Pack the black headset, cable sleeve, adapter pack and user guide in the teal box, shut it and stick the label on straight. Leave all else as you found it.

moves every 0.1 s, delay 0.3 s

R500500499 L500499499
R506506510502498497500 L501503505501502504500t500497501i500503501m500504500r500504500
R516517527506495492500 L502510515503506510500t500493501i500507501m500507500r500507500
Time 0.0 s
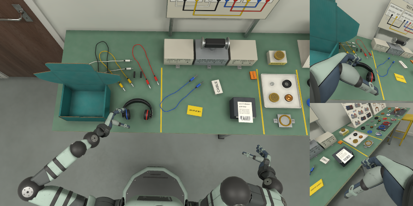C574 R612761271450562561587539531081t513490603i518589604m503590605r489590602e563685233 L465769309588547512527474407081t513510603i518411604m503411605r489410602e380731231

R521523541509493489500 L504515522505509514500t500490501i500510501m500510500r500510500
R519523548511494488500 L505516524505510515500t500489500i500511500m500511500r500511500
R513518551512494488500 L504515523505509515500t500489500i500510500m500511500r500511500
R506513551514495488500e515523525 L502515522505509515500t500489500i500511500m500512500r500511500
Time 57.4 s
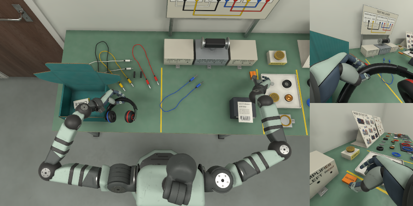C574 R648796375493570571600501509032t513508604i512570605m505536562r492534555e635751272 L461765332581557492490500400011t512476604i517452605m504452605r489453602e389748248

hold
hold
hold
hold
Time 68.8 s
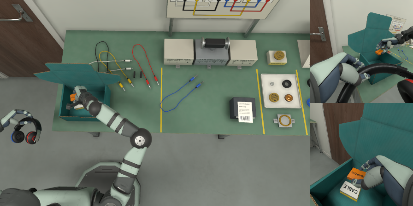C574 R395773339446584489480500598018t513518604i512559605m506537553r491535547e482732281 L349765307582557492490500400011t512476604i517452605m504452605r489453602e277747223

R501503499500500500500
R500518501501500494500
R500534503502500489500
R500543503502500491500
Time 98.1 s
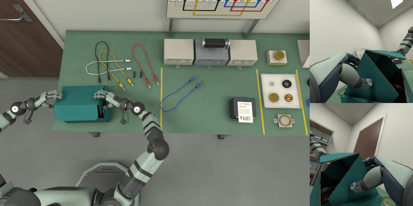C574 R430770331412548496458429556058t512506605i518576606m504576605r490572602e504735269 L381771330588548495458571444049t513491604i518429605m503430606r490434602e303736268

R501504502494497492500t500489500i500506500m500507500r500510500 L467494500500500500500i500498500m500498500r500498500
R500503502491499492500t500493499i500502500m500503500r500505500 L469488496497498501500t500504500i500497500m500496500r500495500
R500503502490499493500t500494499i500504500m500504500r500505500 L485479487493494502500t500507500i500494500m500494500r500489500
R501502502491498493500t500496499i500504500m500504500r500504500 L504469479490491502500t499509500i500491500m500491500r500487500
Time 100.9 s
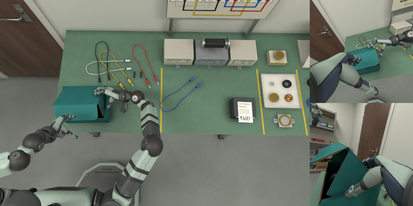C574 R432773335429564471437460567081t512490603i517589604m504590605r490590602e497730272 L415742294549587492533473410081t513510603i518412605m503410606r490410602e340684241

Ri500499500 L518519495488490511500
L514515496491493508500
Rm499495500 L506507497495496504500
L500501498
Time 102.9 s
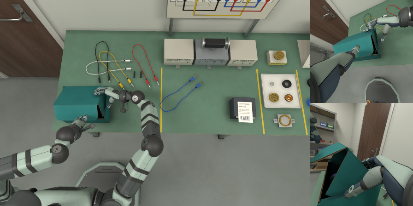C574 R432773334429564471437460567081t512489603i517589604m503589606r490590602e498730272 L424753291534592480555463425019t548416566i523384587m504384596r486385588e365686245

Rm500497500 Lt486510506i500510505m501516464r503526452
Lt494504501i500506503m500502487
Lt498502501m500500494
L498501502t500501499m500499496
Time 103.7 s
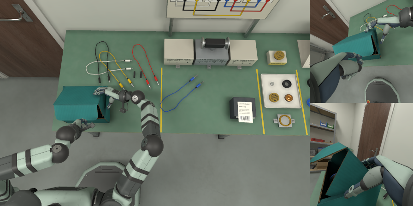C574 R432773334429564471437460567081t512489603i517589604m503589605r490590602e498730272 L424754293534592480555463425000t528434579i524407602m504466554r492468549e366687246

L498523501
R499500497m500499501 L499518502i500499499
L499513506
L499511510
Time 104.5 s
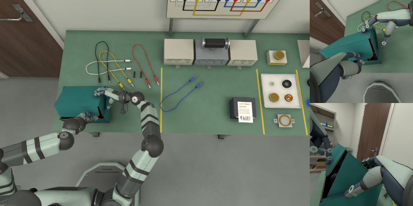C574 R432774334429565472437460567081t512489603i517589604m503589605r490590602e498729271 L424768303535592480554463424000t528435579i524409602m505466554r492468549e367693256

hold
L499500499
R498500498m501499500 L499501499
R498503495 L499508497i500498500
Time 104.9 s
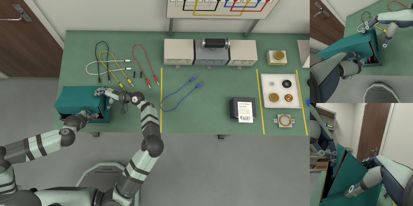C574 R432774333429564472437460567081t512489603i517589604m503589605r490590602e498729271 L424769305535592480554463424000t528435579i524409602m504466554r492468549e367693257

R498506493 L499516494
R499507493 L499516494i501497500
R498506494 L499512496i501497499
R498505495 L499508496500499500500i501497498
R498505495m500498501 L499506494i501499499
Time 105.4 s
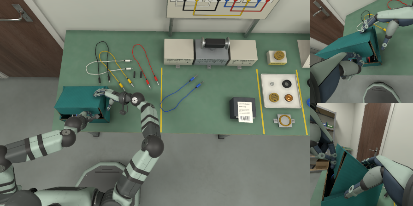C574 R432776332429565472437460567081t512489603i517589604m504590605r490590602e498728271 L424774304535592480554463424000t528435579i523408602m505466554r492468549e367695259

R498505496 L499499490i501497498
R498505496 L498492487i501497499
R498506495m500497501 L495485487
R498508495r499497502 L491481489i501499500
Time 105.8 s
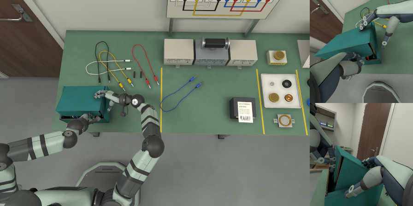C574 R432777331429564472438460567081t512489603i517589604m504591605r490592601e498729271 L424777302535592480554463425000t528435579i524408602m505466554r492468549e367695259

R498509496r499496502 L487478492i500502501
R498509496 L485477494
R498508497m500498500r499495502 L483479497
R498509497 L483482500
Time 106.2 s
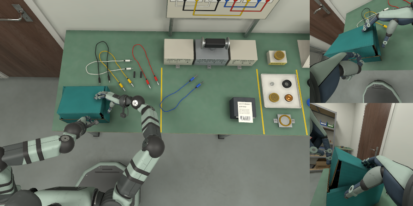C574 R432780330429564472438460567081t512489603i517589604m504590606r490592602e499730271 L422771297535592481554463424000t528435579i525405601m504466554r492468549e363691255

R498509498m500500499r499494502 L488489501
R499510498m500502499r498495501 L495495500
R499509498r498495501
R499509497
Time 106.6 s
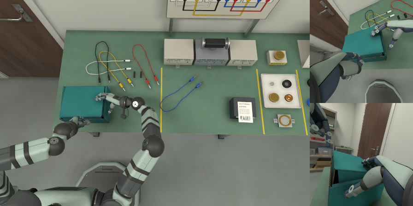C574 R432783329429564472438460567081t512489603i517589604m504588606r490591602e498731272 L415762297535592481554463424000t528435579i525407602m505466554r492468549e357688251

R499506498
R499504498
hold
Rr498493502
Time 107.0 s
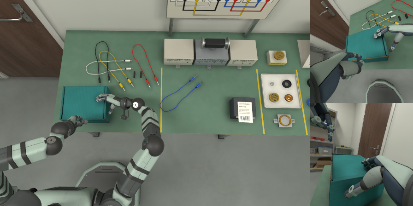C574 R432786329429564472438459567081t512489603i517589604m504590605r490591602e498733272 L415762297535592480554463425000t528435579i525407602m505466554r492468549e358688251

R499500499
R504489499
R510475499498501499500t500502501i500498501m500497501r498494501
R514467499494505499500t500505501i500495501m500494500r500496500
R516466499490508499500t500508501i500492501m500490500r501495499
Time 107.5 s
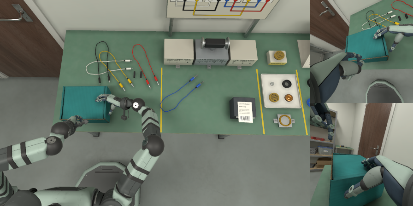C574 R433785329429564472437460567081t512489603i517589604m504590605r489588603e499732272 L415762297535592480554463425000t528435579i525407602m505466554r492468549e358688251

R518468501487509499500t500511501i500490501m500489500r501493499
R519470502485510499500t500510501i500490500m500489500r501491499
R519470502483511499500i500489500m500489500r500490500
R519470501483512499500t500504499i500490500m500489500r500489500
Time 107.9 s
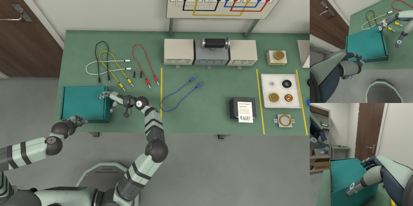C574 R440771329427562471444470577072t512496604i517581606m504580605r489581602e503723265 L415762297535592480554463424000t528435579i525407602m505466554r492468549e358688251

R519473501484511499500t500503498i500490500m500488500r500488500
R518475501484511499500t500506499i500489500m500489500r500488500
R518478501484512499500t500509500i500495500m500495500r500495500
R518481501484512500500t500510500i500495500m500496500r500495500
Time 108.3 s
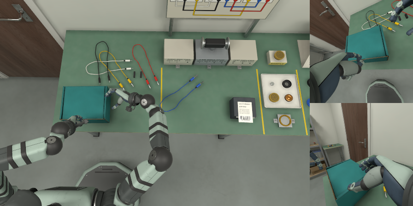C574 R448759330422555469457490590051t513504605i517568606m504567605r489568602e506716257 L415762297535592480554463424000t528435579i525407602m505466554r492468549e358688251

R519484500485512501500t500503500i500498500m499500500r500498500
R519486501485512501500t500508499i500492499m500496499
R518489500485512501500t500501500i500498500m500499500
R518492500485512501500t500504500
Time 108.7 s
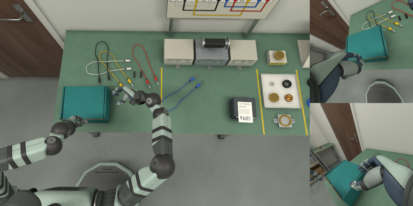C574 R456751331417548471474512596035t513514605i517561606m504560605r489561602e508713251 L415762297535592480554463424000t528435579i525407602m504466554r492468549e358688251

R518494500485513502500t500505499i500499499m500499500
R518495500485513502500t501517497i500492498m500496499
R518497500485513502500t500502500i500501500m500501500
R517498500486513502500
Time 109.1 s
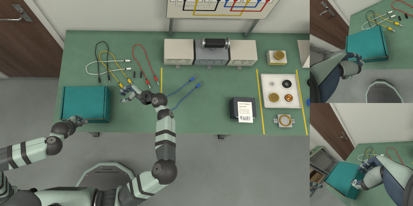C574 R464747332411540477490533594029t513517604i517558605m504559605r489560602e509711247 L415762297535592480554463424000t528435579i525407602m505466554r492468549e358688251

R516499499486513503500
R516499499486513503500
R516500499486513503500
R515501499486513503500
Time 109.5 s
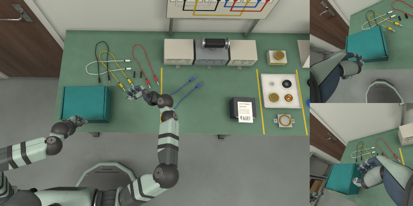C574 R472746333406532487506552585026t513521604i517559605m504559605r489560602e511710244 L415762297535592480554463424000t528435579i525407602m505466554r492468549e358688251

R514502499486514504500
R514503500487514504500
R514504499487513504500
R514504499487513504500
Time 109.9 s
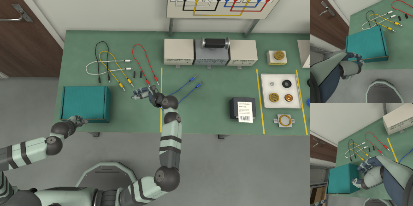C574 R479747334403526500518569570027t513520604i517559605m504560605r489560602e511709241 L415762297535592480554463424000t528435579i525407602m505466554r492468549e357688251

R513505499486514505500
R512506499486514505500
R511507498487514505500
R511507498487514505500
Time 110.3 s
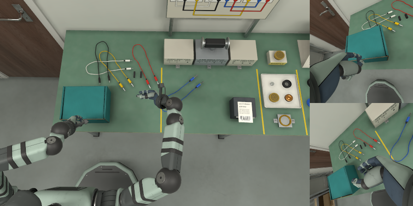C574 R485749334403520514525583551027t513520604i517559605m504560605r489560602e512710240 L415762297535592480554463424000t528435579i525407602m505466554r492468549e357688251

R510508498487514505500
R510509499487514505500
R509510499487514505500
R508511498488514506500
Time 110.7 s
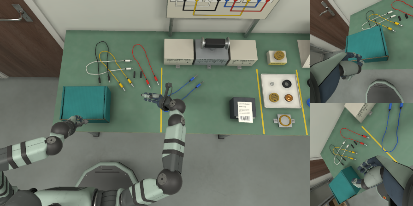C574 R490752335406517530526592529027t513520604i517559605m504560605r489560602e513710239 L415762297535592480554463424000t528435579i525407602m505466554r492468549e357688251

R507512498488514506500
R507512498488514506500
R507512498487514506500
R506512498487514506500
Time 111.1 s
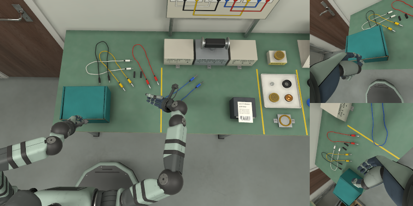C574 R494757335413516546521598506027t513520604i517559605m504560605r489560602e515712239 L415762297535592480554463424000t528435579i525407602m504466554r492468549e357688251

R506512499487514506500
R506511499488513505500
R504507498493508503500
hold
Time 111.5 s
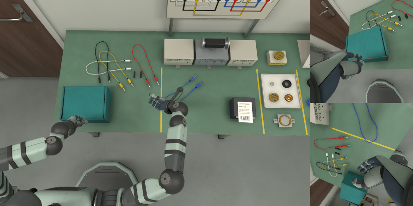C574 R498763335422518560511598484027t513520604i517559605m504560605r489560602e515714240 L415762297535592480554463424000t528435579i525407602m505466554r492468549e357688251

hold
hold
R498499499500500500500
hold
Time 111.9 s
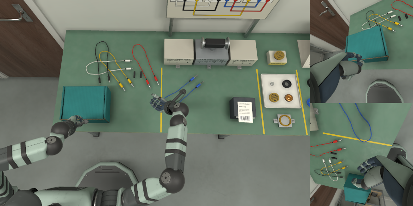C574 R499765335426520564507597477027t513520604i517559605m504560605r489560602e516715240 L415762297535592480554463424000t528435579i525407602m505466554r492468549e357688251

R499499499 B500496498
B501488496
B502479493
B502470489
B503462486
B503455484
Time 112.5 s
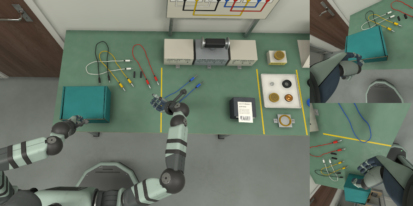C574 R502764335426520565507597477027t513520604i517559605m504560605r489560602e521715239 L418762297535591480554463424000t528435579i525407602m505466554r492468549e363688252

B504450482
B504445480
B504441478
B504439478
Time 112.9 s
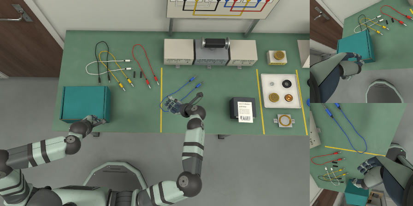C574 R526765332429520568505597477027t513520604i517559605m504560605r489560602e540715235 L440762298534592479550463422000t528435579i525407602m504466554r492468549e383688255

B504438477
B504439478
B503441479
B503444480
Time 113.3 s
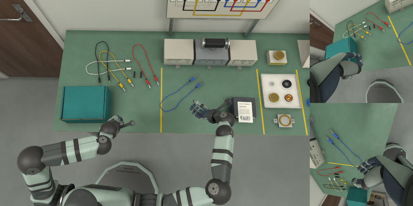C574 R559765325433520572504597477027t513520604i517559605m504560605r489560602e568715227 L471762296532592477545463419000t528435579i525407602m505466554r492468549e412688257

B503449481
B504454483
B503460485
B503468488
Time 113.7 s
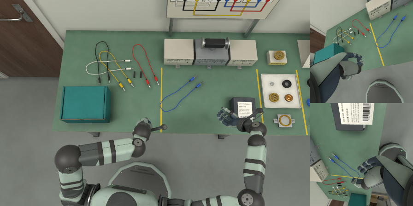C574 R591765316438520576502597477027t513520604i517559605m504560605r489560602e593715218 L501762293531592475540463416000t528435579i525407602m505466554r492468549e439688258

B502477491
B501485495
hold
hold
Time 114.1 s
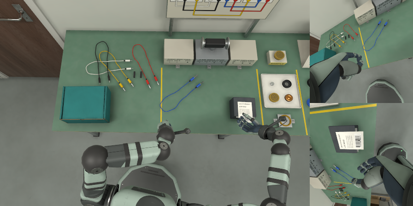C574 R612765310441520578501597476027t513520604i517559605m504560605r489560602e608714213 L521762290530592473537463415000t528435579i525407602m504466554r492468549e455688258

hold
hold
hold
hold
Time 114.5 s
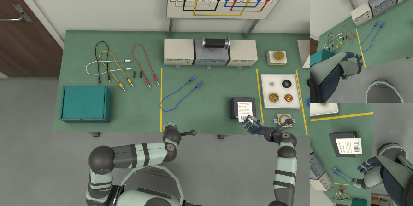C574 R614765309442520579502597476027t513520604i517559605m504560605r489560602e609714212 L523762289530592473536463414000t528435579i525407602m505466554r492468549e457688257

hold
hold
hold
R509504484
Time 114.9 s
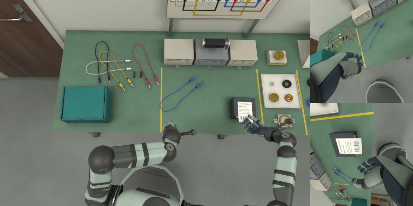C574 R614765309442520579501597476027t513520604i517559605m504560605r489560602e609715212 L524762289530592473536463414000t528435579i525407602m504466554r492468549e457688257

R520513470
R521529468
R514542477
R508546489
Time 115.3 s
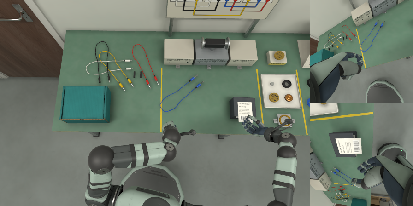C574 R617766305442520579502597476027t513520604i517559605m504560605r489560602e611716208 L523762290530592473536463415000t528435579i525407602m505466554r492468549e457688257

R505543498
R502538506
R500532510
R500519507
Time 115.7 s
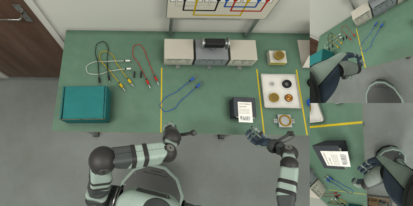C574 R623783297441520579501597476027t513520604i517559605m504560605r489560602e614724207 L524762289530592473536463414000t528435579i525407602m505466554r492468549e457688257

hold
hold
hold
R498499499
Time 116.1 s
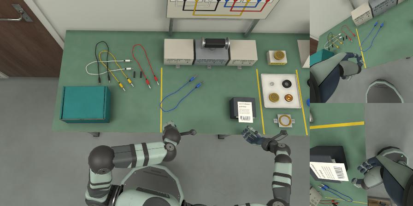C574 R624795301441520579502597476027t513520604i517559605m504560605r489560602e616728211 L523762290530592473536463415000t528435579i525407602m504466554r492468549e457688257

hold
R498499500
hold
hold
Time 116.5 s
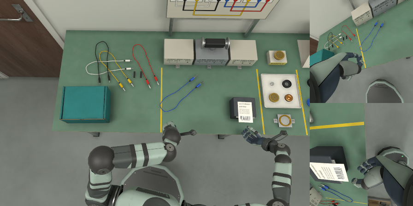C574 R624795301442520579502597476027t513520604i517559605m504560605r489560602e616728211 L523762289530592473536463414000t528435579i525407602m504466554r492468549e457688257

hold
R499497507
R500497515
R500498518
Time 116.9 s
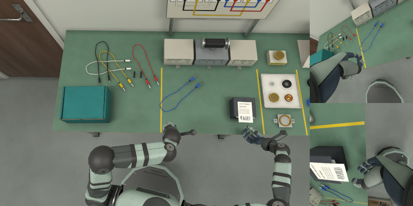C574 R624795301442520579502597476027t513520604i517559605m504560605r489560602e616728211 L523762289530592473536463414000t528435579i525407602m505466554r492468549e457688257

R500498516
R500498514
R500498512
hold
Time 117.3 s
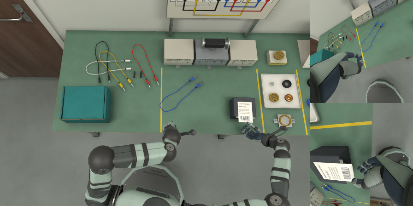C574 R624794308441520579502597476027t513520604i517559605m504560605r489560602e615730218 L523762290530592473536463415000t528435579i525407602m504466554r492468549e457688257

R499498502
hold
hold
hold
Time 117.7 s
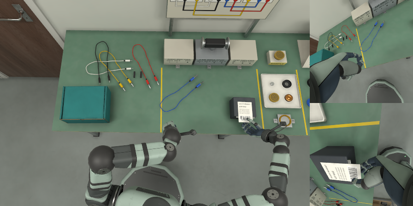C574 R624794311442520579502597476027t513520604i517559605m504560605r489560602e614731221 L523762289530592473536463414000t528435579i525407602m505466554r492468549e457688257

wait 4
Rt500503500i500497500m500497500r500497500
Rt500504500i500495500m500496500r500495500
Rt500504500m500496500r500495500
Rt500504500i500495500m500496500r500495500
Rt500504500i500495500m500496500r500495500
Ri500495500m500496500r500495500
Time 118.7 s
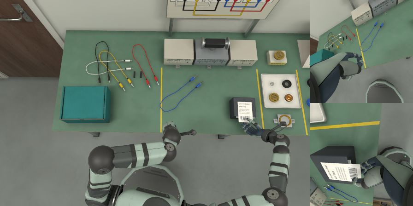C574 R624794311442520579502597476021t513523604i517555605m504556605r489556602e614731221 L523762290530592473536463414000t528435579i525407602m505466554r492468549e457688257

Rt500504500i500495500m500495500r500495500
Rt500504500i500495500m500495500r500495500
Rt500504500i500495500m500495500r500495500
Rt500504500i500494500m500495500r500495500
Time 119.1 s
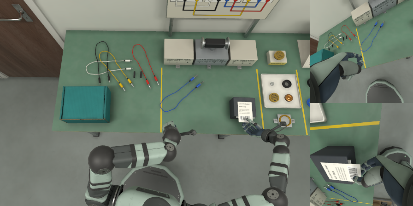C574 R624794311442520579502597476012t513527604i517550605m504552605r489550602e614731221 L523762290530592473536463414000t528435579i525407602m504466554r492468549e457688257

Rt500504500i500495500m500495500r500495500
Rt500504500m500495500r500496500
R499495497t500504500m500496500 L494498505502500496500
R499490495501500501500t500505498i500495498m500499499r500497500 L485496515505501490500
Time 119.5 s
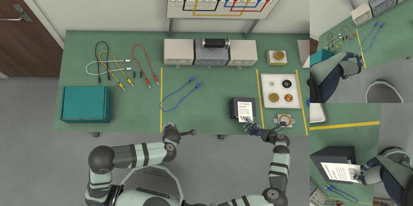C574 R624794311442520579502597476001t513531604i517544606m504546605r489545602e614731221 L523762290530592473536463414000t528435579i525407602m505466554r492468549e457688257

R498482490t502518492i499487495m500495497r500496500 L477495523507502485500
R497473485500500500500t504529483i498480490m501492494 L475495525507502483500
R495465485t505532481i498479489m501491495 L475494525508502482500
R492462488i497478488m501490494 L476494525508502482500
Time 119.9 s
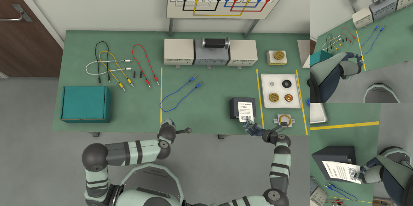C574 R625790310441519579500597477000t513533604i518542605m503544605r489541602e614729219 L519761295540589478531464412000t528435579i525407602m505466554r492468549e446688261

R486458495499500500500 L476495527508502483500
R479454503498499499500 L476495529509502484500
R472453510m497490494 L474494531510503485500
R468454514499499499500 L471494533511503487500
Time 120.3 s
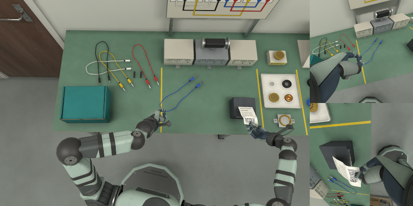C574 R622775305442519579501597477000t513535603i518542605m507543604r489539602e612720212 L510759306561578486519468407000t528435579i525407602m505466554r492468549e424694266

R465459515498499499500 L469493535512503489500
R462466516498499499500 L468492538513503490500
R457476518498499499500 L467491540514503491500
R453486519498499499500 L466492541515503492500
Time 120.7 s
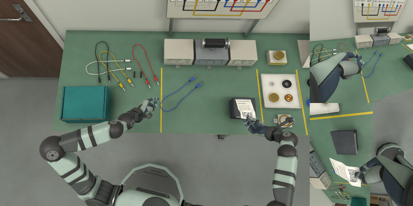C574 R609757310441522578503597474000t513535603i518542605m506543605r489539602e607711213 L500756321574567494510480403000t528435579i525407602m504466554r492468549e406705267

R450492521498499499500 L473493532512502494500
R448496522498499498500 L486497516506501497500
R447498522498499498500 L497498503
R447499522498499499500
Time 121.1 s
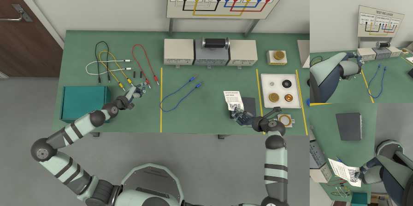C574 R590750318440526576505596471000t513535603i518542605m506543605r489539602e601705218 L487753337581558502504498400000t528435579i525407602m504466554r492468549e394717267

R448500522498499499500
R448503523498499499500
R450510522498499499500
R453518520498500499500
